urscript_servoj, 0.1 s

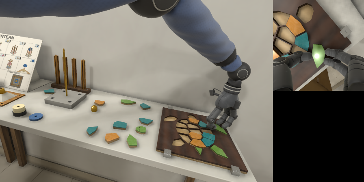R joints -53 112 -11 41 -45 55 142, 457 -1177 21, 0 0 -100, 38 -92 0, 34, tips 0 -30 158, 15 27 161, -15 26 160. Torso joints 639. Base. Camera -91 -711 409, 91 -13 -39, -9 -99 11
servoj([-0.9217, 1.9588, -0.1853, 0.7087, -0.7815, 0.9584, 2.4813])
rq_move(198)
set_thumb([0.000, -0.030, 0.158])
set_index([0.015, 0.027, 0.161])
set_middle([-0.015, 0.026, 0.160])
set_torso([0.639])
set_base([0.000, 0.000, 0.0000])

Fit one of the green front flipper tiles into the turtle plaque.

rq_move(189)
set_thumb([0.000, -0.031, 0.159])
set_index([0.015, 0.030, 0.161])
set_middle([-0.015, 0.029, 0.160])
set_base([0.000, 0.000, -0.0001])
